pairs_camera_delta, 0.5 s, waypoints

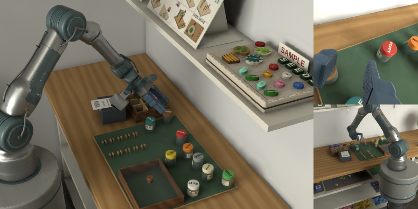R 24 21 1912, 68 70 23, -28 54 -79, 45. Base. Camera 1201, 1 -83 -56

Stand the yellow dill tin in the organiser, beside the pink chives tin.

position x=+27 y=+106 z=-158 rotation rx=+0.0 ry=-3.2 rz=-2.5 grip=+1 | base forward=+0 left=+0 turn_left=+0.0
